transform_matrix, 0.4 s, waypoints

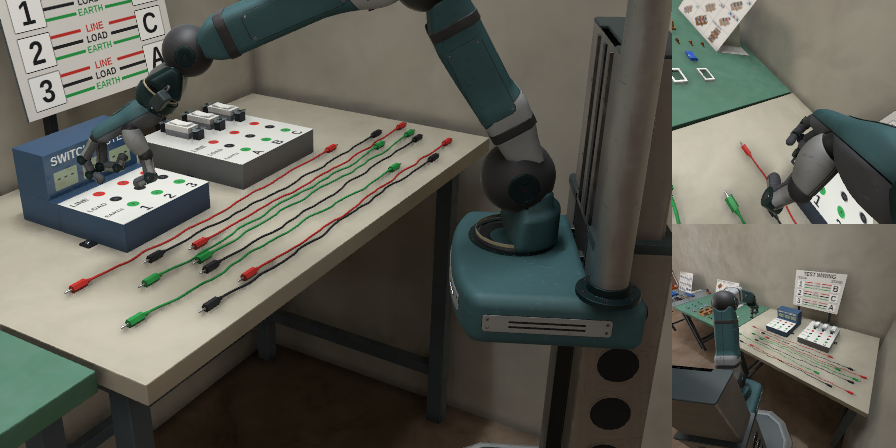R 668 94 156, 0 18 -98, 99 -12 -2, 31, tips 17 14 110, 16 77 109, 6 44 75. Base. Camera 203 1272 667, 10 -90 -43, -99 -11 -1
matrix: 0.123 0.992 0.002 0.668 0.976 -0.122 0.178 0.094 0.177 -0.020 -0.984 0.156; gripper: 0.031; thumb: 0.017 0.014 0.110; index: 0.016 0.077 0.109; middle: 0.006 0.044 0.075
base: 0.000 0.000 0.000

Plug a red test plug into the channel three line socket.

matrix: 0.194 0.981 0.022 0.716 0.947 -0.193 0.259 0.130 0.258 -0.030 -0.966 0.060; gripper: 0.018; thumb: 0.016 0.023 0.106; index: 0.016 0.071 0.108
